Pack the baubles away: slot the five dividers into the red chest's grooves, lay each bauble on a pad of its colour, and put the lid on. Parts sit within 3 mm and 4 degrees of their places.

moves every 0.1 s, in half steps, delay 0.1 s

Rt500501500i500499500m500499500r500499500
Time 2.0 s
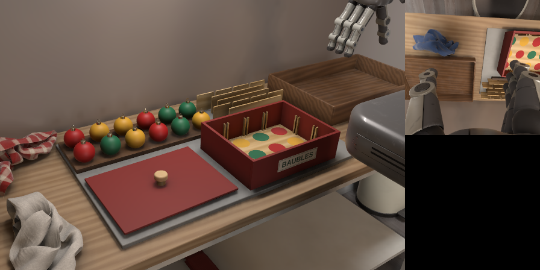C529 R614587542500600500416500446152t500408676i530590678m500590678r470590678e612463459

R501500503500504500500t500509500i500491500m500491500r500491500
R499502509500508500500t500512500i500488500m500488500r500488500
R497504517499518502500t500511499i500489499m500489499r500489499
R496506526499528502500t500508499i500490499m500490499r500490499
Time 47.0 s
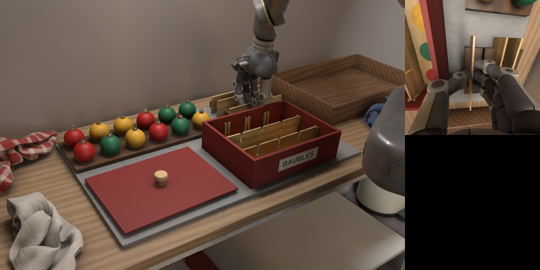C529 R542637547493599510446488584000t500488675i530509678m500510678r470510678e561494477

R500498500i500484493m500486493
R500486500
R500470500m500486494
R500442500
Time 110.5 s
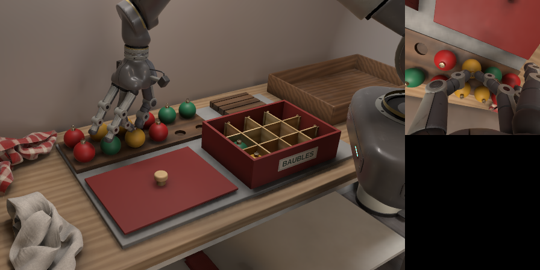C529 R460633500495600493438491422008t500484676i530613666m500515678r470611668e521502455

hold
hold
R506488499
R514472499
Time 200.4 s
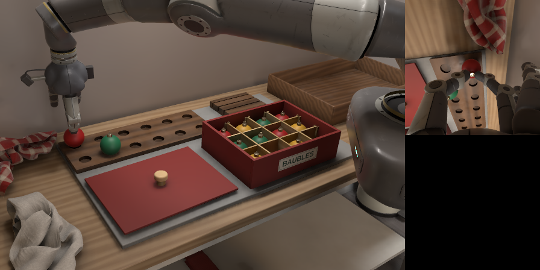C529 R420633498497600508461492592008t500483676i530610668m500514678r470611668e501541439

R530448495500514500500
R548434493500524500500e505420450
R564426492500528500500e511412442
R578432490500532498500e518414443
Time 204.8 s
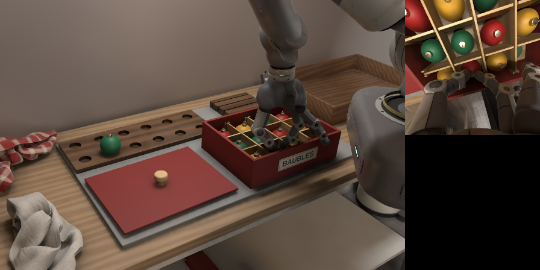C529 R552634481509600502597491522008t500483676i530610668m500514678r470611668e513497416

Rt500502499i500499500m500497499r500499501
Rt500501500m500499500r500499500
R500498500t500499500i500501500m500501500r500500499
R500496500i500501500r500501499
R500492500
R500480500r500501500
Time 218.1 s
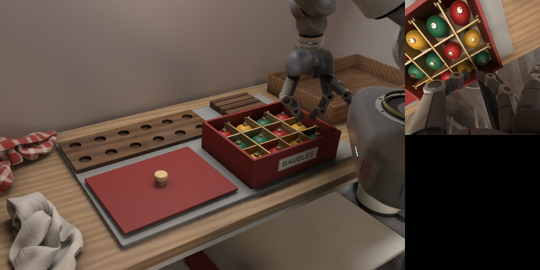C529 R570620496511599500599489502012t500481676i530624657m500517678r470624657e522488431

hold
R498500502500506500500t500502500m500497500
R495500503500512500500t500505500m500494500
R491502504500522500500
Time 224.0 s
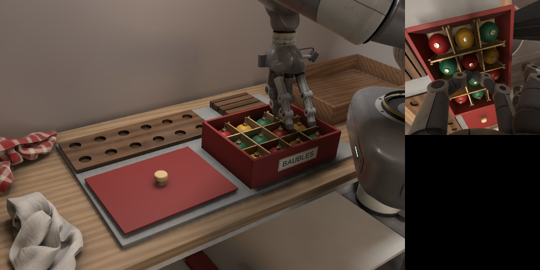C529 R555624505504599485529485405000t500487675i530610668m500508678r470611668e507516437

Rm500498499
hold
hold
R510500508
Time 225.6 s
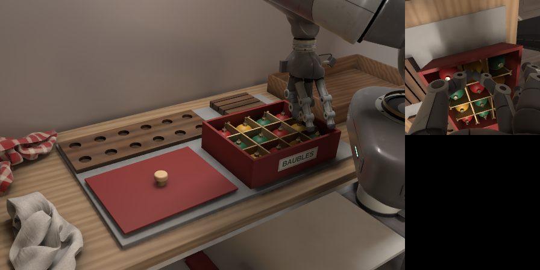C529 R571632517505599485529484406000t500488675i530610668m500508678r470611668e512522457

hold
hold
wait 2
R500500502
hold
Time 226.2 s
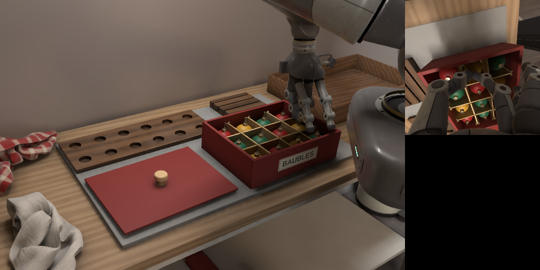C529 R571632517505599485529484406000t500488675i530610668m500508678r470611668e512522457

hold
R502500502
hold
R500500502
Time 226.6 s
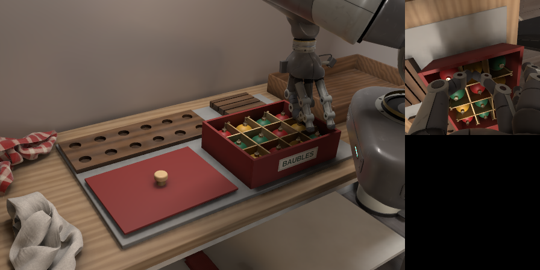C529 R571632517505599485529484406000t500488675i530610668m500508678r470611668e512522457

hold
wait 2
R500498500
R500496500
R500494500
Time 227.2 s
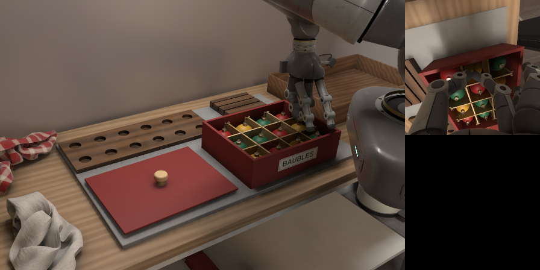C529 R571632517505599485529484406000t500488675i530610668m500508678r470611668e513522457

R500486500
R500476498
R496468491
R490468484
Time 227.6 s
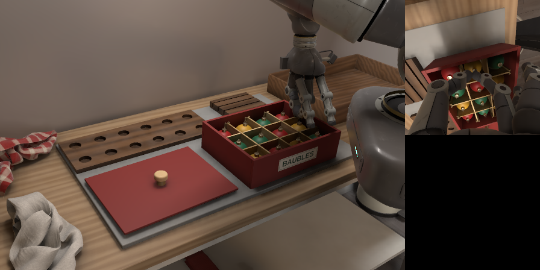C529 R571629517505599485529484406000t500488675i530610668m500508678r470611668e513520456

R490476484
R493486489
hold
hold
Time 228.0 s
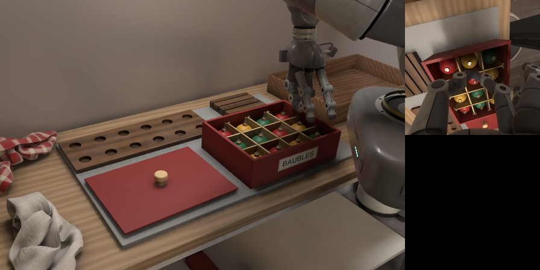C529 R569623514505599485529485405000t500488675i530610668m500508678r470611668e512516451

R500500500
hold
R500500498500498500500
R495500497500494500500
R490500494500488500500
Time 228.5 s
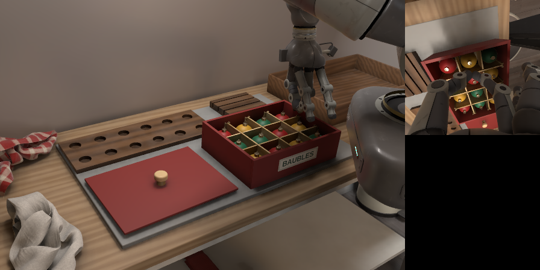C529 R569623514505599485529484406000t500488675i530610668m500508678r470611668e512516451

R483500488500478500500
R477500481500470500500
R475498479500466500500
R472500478500462500500
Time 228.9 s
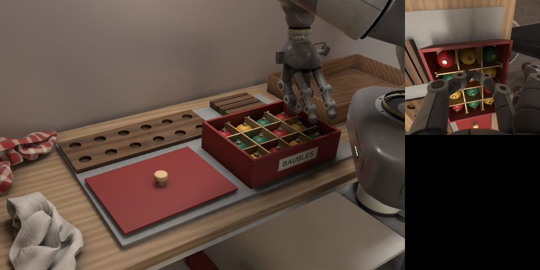C529 R566623512507599486544485412000t500488675i530610668m500508678r470611668e511514447

R472500478500462500500
R473500480500464500500
R473500480500462500500
R472500478500462500500
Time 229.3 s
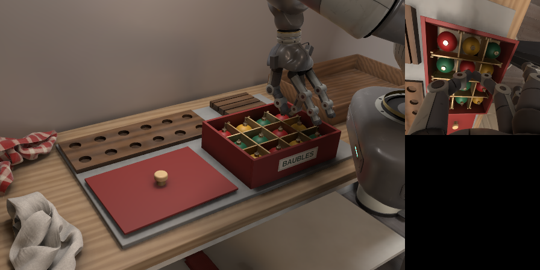C529 R560623507510599489567485428000t500488675i530610668m500508678r470611668e510510438

R472500478500462500500
R472500478500464500500
R472500478500464500500
R473498480500462500500
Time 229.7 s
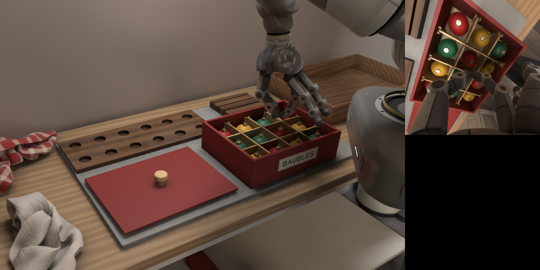C529 R554623502513599492586485451000t500488675i530610668m500508678r470611668e510505429

R473498480500462500500
R474500477500464500500
R474500477500464500500
R475500479500466500500
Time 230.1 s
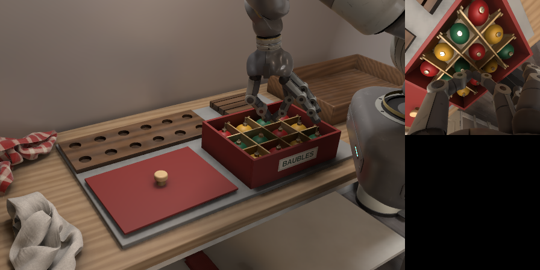C529 R548623497515599497596485477000t500488675i530610668m500508678r470611668e511501421

R480500484500472500500
R485500489500478500500
R490500492500486500500
R492500494500492500500
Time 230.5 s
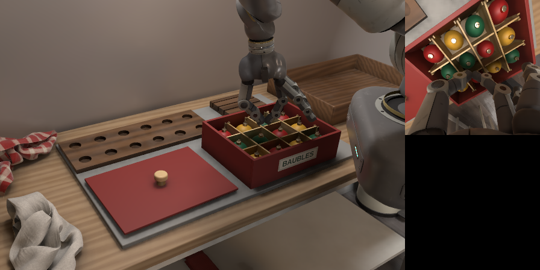C529 R543623494515599500599485500000t500488675i530610668m500508678r470611668e513497415

hold
hold
hold
R494506510
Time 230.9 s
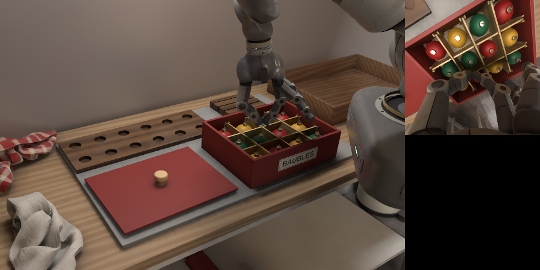C529 R542623493515599501599485503000t500488675i530610668m500508678r470611668e514497414

R489514517m500496498
R489524517
R494532512
R497528505m500497499
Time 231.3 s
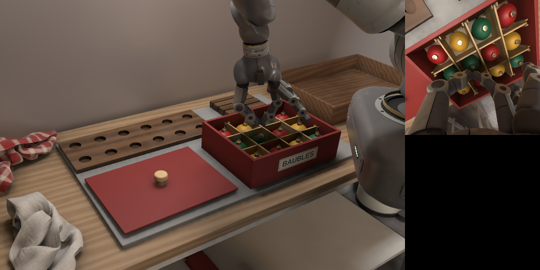C529 R541626496516599501599484503000t500488675i530610668m500507677r470611668e512500417

R498520500
R500514500
R500508500e494512501
R500504500
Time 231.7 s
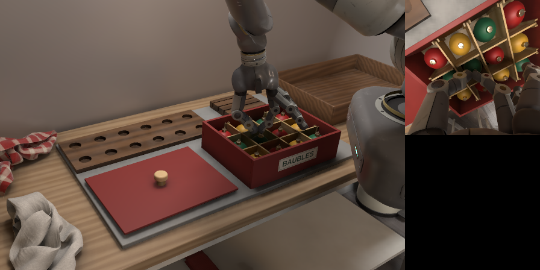C529 R540631496516599501599484503000t500488675i530610668m500508678r470611668e510503420

hold
hold
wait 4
R498500500
hold
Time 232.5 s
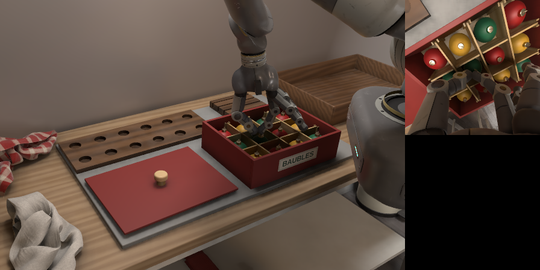C529 R540632496515599501599485503000t500488675i530610668m500508678r470611668e509504419

R498500498
hold
hold
hold
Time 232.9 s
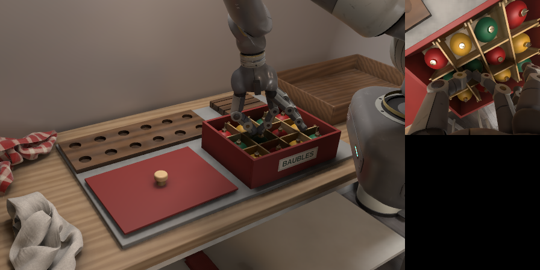C529 R540632496515599501599485503000t500488675i530610668m500508678r470611668e509504419

hold
R500498500
hold
R500498500
R500494500
R500484500
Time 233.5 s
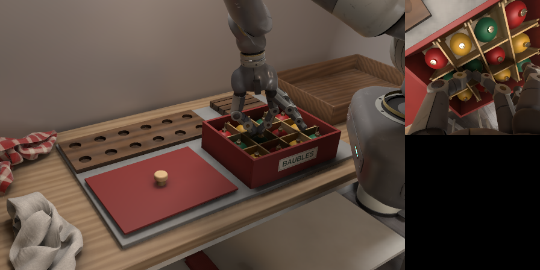C529 R540631496515599501599485503000t500488675i530610668m500508678r470611668e509504419

R502476498
R506470492
R511468487
R511476487
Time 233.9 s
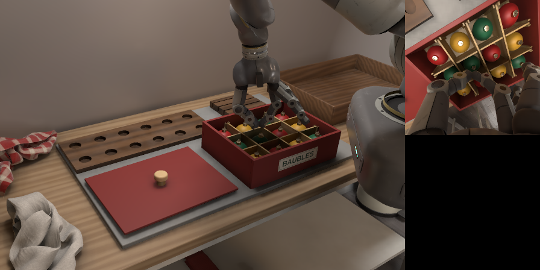C529 R541626495515599501599485503000t500488675i530610668m500508678r470611668e511501417

R510488490
R505496495
hold
hold
R492500512
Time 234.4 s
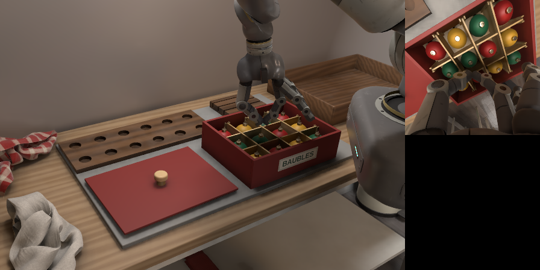C529 R542623493515599501599485503000t500488675i530610668m500508678r470611668e513497414

R483502526
R473506545
R464508559
R463506562
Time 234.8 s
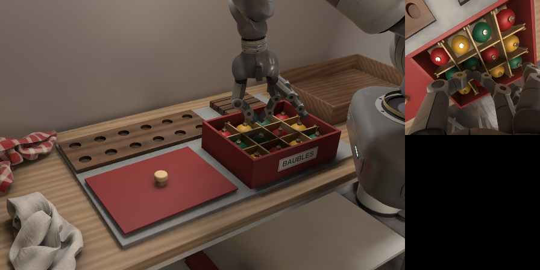C529 R539624499516599501599484503000t500488675i530610668m500508678r470611668e512500418

R467508553
R476518536
R486528522
R494526510
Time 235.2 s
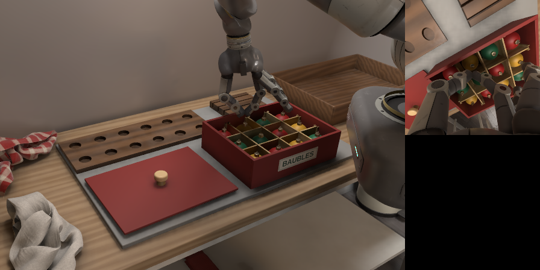C529 R532626510516599500599484503000t500488675i530610668m500508678r470611668e509507426

R500520502
R502514500
R500510500
hold
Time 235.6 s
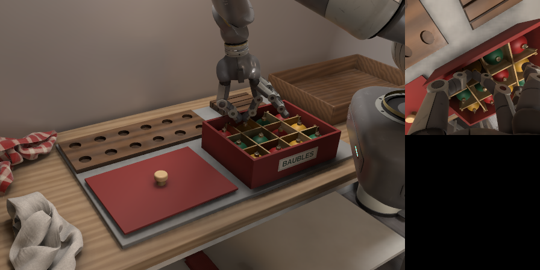C529 R531631512516599501599484503000t500488675i530610668m500508678r470611668e508510429

hold
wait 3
R500500498
R498500498
R498500498
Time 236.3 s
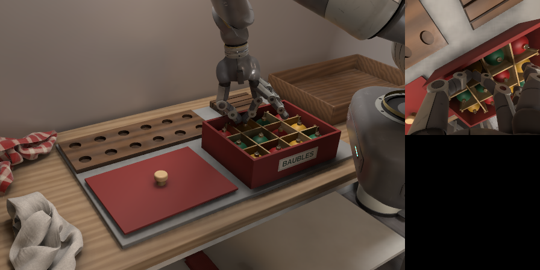C529 R531632512515599501599485503000t500488675i530610668m500508678r470611668e508510429

R498500498
hold
hold
R500500498
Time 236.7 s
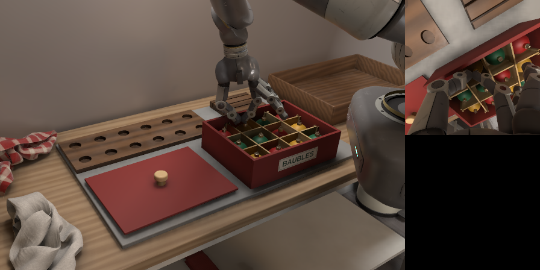C529 R530632511515599501599485503000t500488675i530610668m500508678r470611668e507510428

hold
R498498500
hold
R500498500
R502494500
R500484500
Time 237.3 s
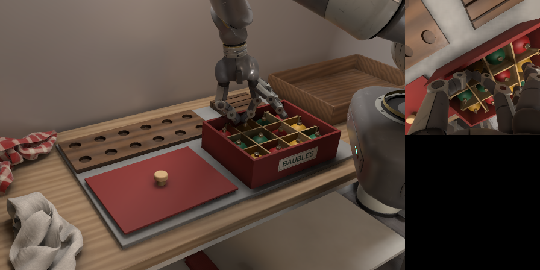C529 R530632511515599501599485503000t500488675i530610668m500508678r470611668e507510428

R502476498
R506470490
R513468487
R513476487
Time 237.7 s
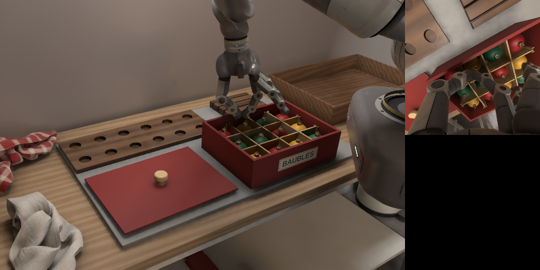C529 R531627510515599501599485503000t500488675i530610668m500508678r470611668e509507426

R508486490
hold
R502498500m500497499
hold
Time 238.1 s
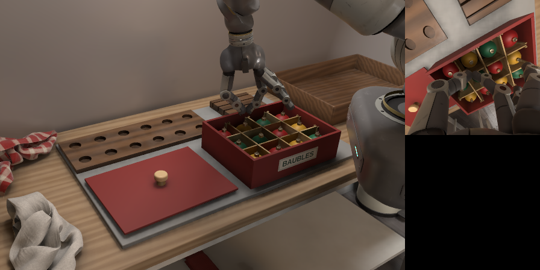C529 R533623508515599501599485503000t500488675i530610668m500508678r470611668e510503424

hold
R494508510
R490518519
R490528519
R494534510
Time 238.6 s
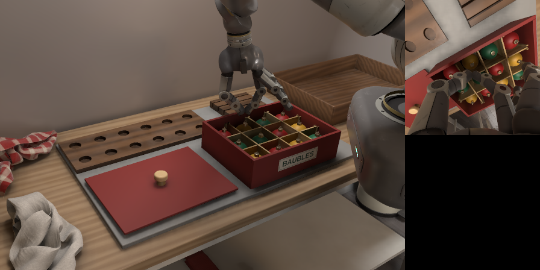C529 R532625510515599501599485503000t500488675i530610668m500508678r470611668e510505426

R498528502
R500520500
R500512500
R500508500
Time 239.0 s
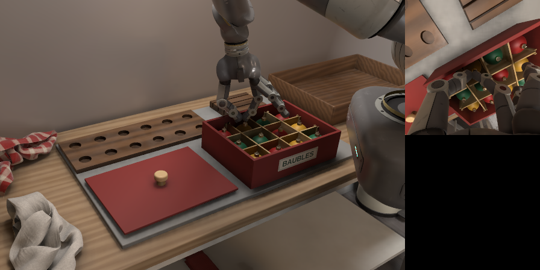C529 R531631511516599501599484503000t500488675i530610668m500508678r470611668e508509429

R500504500
hold
hold
hold
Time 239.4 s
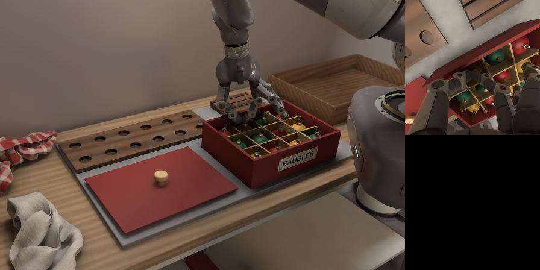C529 R531632511515599501599485503000t500488675i530610668m500507677r470611668e508510429

R500502500
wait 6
R500504500m500498499
hold
R500502498t500501499
R498502498
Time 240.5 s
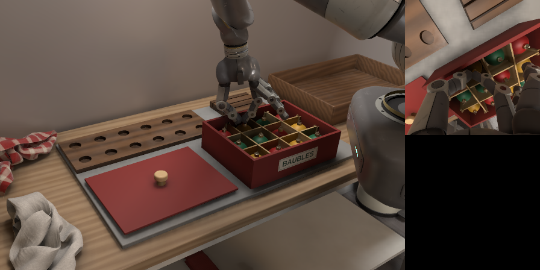C529 R531632511515599501599485503000t500488675i530610668m500507677r470611668e508510429

hold
R498502498
hold
hold
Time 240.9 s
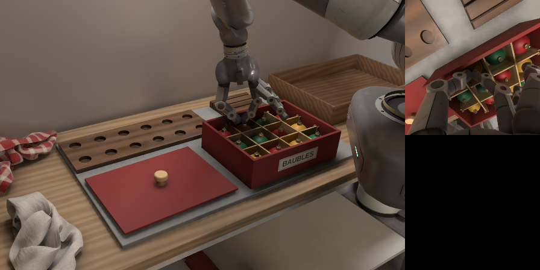C529 R530632511515599501599485503000t500487675i530610668m500507677r470611668e508510429

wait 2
R500500500
R500496500
R500492500
R500482500
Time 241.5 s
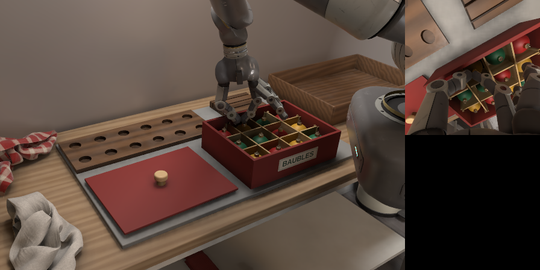C529 R530632511515599501599485503000t500487675i530610668m500508677r470611668e508510428

R502474498
R506470490t500502499m500497499
R511468485
R511476487
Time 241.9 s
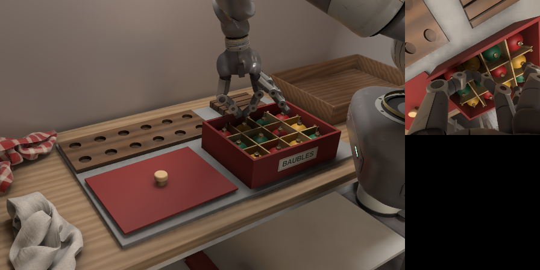C529 R531626510515599501599485503000t500487675i530610668m500508677r470611668e509506426

R508486492t500502500
R505494497
hold
hold
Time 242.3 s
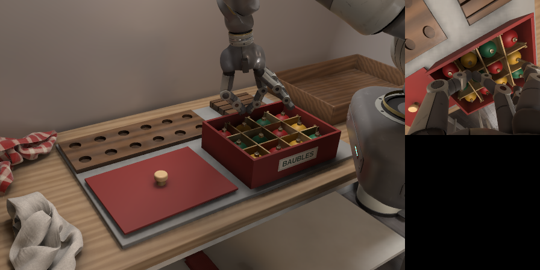C529 R533623508515599501599485503000t500487675i530610668m500508677r470611668e511503424

hold
R509502486e498502490
R518506471t500502499
R527508455
R531512446
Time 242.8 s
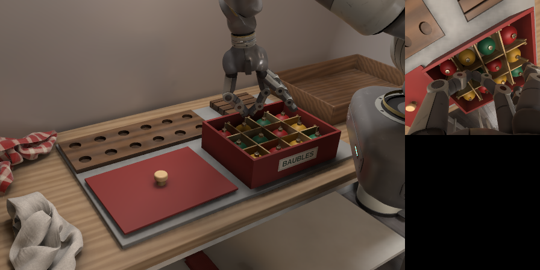C529 R535624505515599501599485503000t500487675i530610668m500508677r470611668e510503422

R526522459
R514532478
R505530493
R502522498
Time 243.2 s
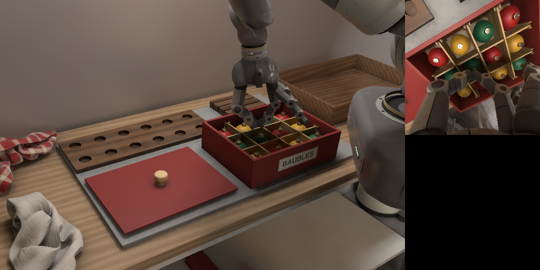C529 R540628496515599501599485503000t500488675i530610668m500508677r470611668e511502418

R502514500
R500508502
hold
R500502500
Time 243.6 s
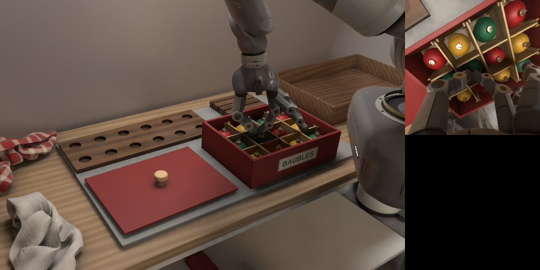C529 R540632496515599501599485503000t500488675i530610668m500508677r470611668e509504420

hold
hold
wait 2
R498502498
hold
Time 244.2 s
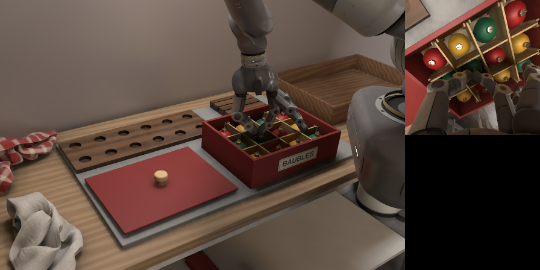C529 R540632496515599501599485503000t500488675i530610668m500507677r470611668e509504420

hold
R498500500
hold
hold
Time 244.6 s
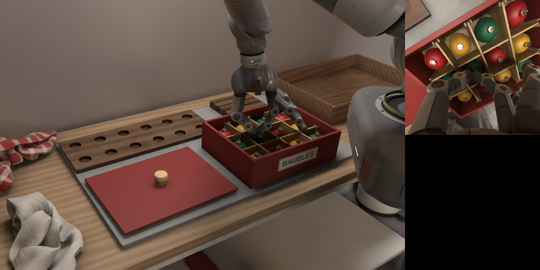C529 R540632496515599501599485503000t500488675i530610668m500508677r470611668e509504419

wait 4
R500496500
R500492500m500498499
R500484498t500501499
R502476498
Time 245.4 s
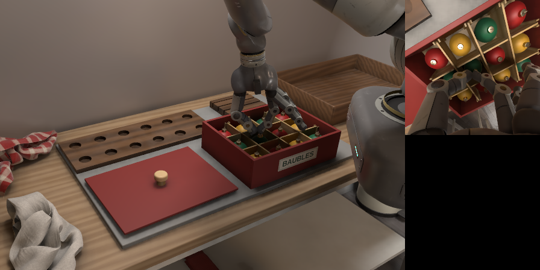C529 R540631496515599501599485503000t500488675i530610668m500508677r470611668e510503419

R506468492m500497499
R513468487
R511476487
R508486490t500502500
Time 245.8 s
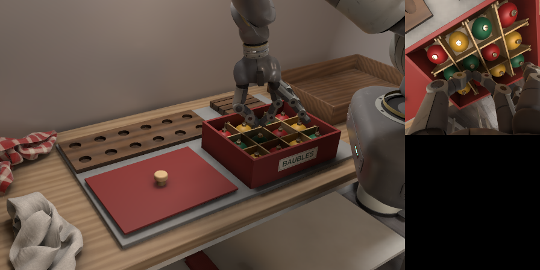C529 R541625495515599501599485503000t500487675i530610668m500508677r470611668e512499416

hold
hold
hold
R493500495498494500500
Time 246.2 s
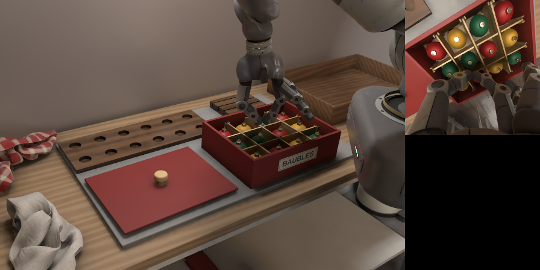C529 R542623493515599501599485503000t500487675i530610668m500508677r470611668e513497414

R483500489500488500500t500496500i500504498m500504500r500503498
R469498482500478500500t500485501i500510493m500516501r500509493
R455498475500470500500t500479500i500512491m500523501r500513490
R448500471500466500500i500510492m500521501r500511491
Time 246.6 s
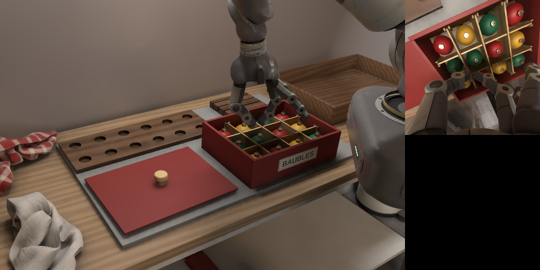C529 R537623490515599502598485516012t500481676i530616664m500516678r470616664e514496411

R444500470500464502500m500512500
R444498470498464502500t500495500
R446498469498464502500i500501499
R444500470498464502500
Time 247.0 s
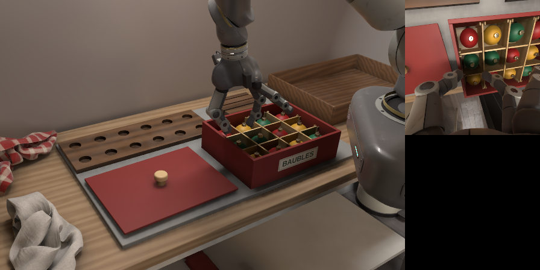C529 R525623484513599506590486542042t500467676i530624657m500532678r470624657e517493403

R444500470498464500500t500501500m500499500
R446498469500464500500
R446498469500464502500
R444498470498464502500
